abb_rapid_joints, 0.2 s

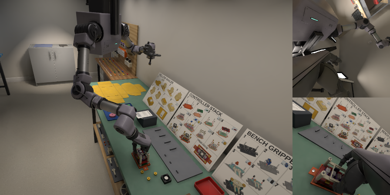R joints 11 32 77 60 -63 -50, 496 -440 67, 0 1 -100, 81 59 1, 30, tips 15 14 124, 23 74 126, 5 45 62, -12 43 56, -28 40 51. L joints -11 53 138 158 -36 -166, 359 107 477, 74 -64 18, 66 65 -39, 96, tips 15 12 123, 26 -105 124, 5 -106 125, -16 -106 122, -40 -102 103. Torso joints 599. Base. Camera 694 -1106 727, -26 86 -44, 95 32 7
T_ROB_R: MoveAbsJ [10.6,32.3,76.5,59.7,-63.2,-50.3], vmax, fine, tool0;
T_ROB_R: g_MoveTo 30.1;
T_ROB_R: Set_thumb [14.9,14.4,124.4];
T_ROB_R: Set_index [22.9,74.0,125.6];
T_ROB_R: Set_middle [5.0,45.1,62.4];
T_ROB_R: Set_ring [-11.8,42.6,55.5];
T_ROB_R: Set_little [-27.7,40.1,50.8];
T_ROB_L: MoveAbsJ [-11.1,52.7,138.4,158.2,-36.4,-166.3], vmax, fine, tool0;
T_ROB_L: g_MoveTo 96.0;
T_ROB_L: Set_thumb [15.1,12.0,123.1];
T_ROB_L: Set_index [25.9,-105.5,124.4];
T_ROB_L: Set_middle [5.0,-106.2,125.3];
T_ROB_L: Set_ring [-16.1,-106.3,121.7];
T_ROB_L: Set_little [-39.7,-102.1,103.2];
Set_torso [599.3];
Set_base [0.0,0.0,0.0];

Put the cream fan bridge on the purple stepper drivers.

T_ROB_R: MoveAbsJ [10.6,32.1,76.2,59.6,-63.0,-50.6], vmax, fine, tool0;
T_ROB_R: g_MoveTo 15.1;
T_ROB_R: Set_thumb [16.9,25.4,122.9];
T_ROB_R: Set_index [22.4,63.5,123.6];
T_ROB_R: Set_middle [5.0,44.3,63.0];
T_ROB_R: Set_ring [-11.6,42.2,55.9];
T_ROB_R: Set_little [-27.4,39.8,51.0];
T_ROB_L: Set_thumb [15.0,12.0,123.1];
T_ROB_L: Set_index [25.9,-105.4,124.4];
